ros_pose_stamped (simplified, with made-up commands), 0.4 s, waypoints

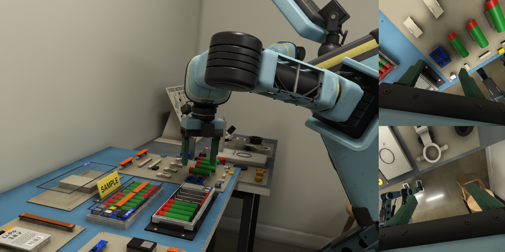R 305 -546 205, 0 0 -100, 0 -100 0, 110. L 418 250 67, 0 0 -100, -70 -72 0, 75. Base. Camera 80 1151 341, 38 -91 -18, -91 -40 9
right_pose: {position: {x: 0.3047, y: -0.5456, z: 0.2046}, orientation: {x: 1.000, y: 0.000, z: -0.001, w: 0.000}}
right_gripper: {position: 0.1100}
left_pose: {position: {x: 0.4181, y: 0.2501, z: 0.0672}, orientation: {x: -0.926, y: 0.377, z: 0.001, w: 0.000}}
left_gripper: {position: 0.0750}
base: {forward: 0.0000, left: 0.0000, turn_left: 0.000}

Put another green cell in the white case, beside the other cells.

right_pose: {position: {x: 0.3048, y: -0.5457, z: 0.2049}, orientation: {x: 1.000, y: 0.000, z: 0.000, w: 0.000}}
left_pose: {position: {x: 0.4290, y: 0.2059, z: 0.0646}, orientation: {x: -0.799, y: 0.601, z: 0.000, w: -0.002}}
base: {forward: 0.0001, left: 0.0000, turn_left: 0.000}
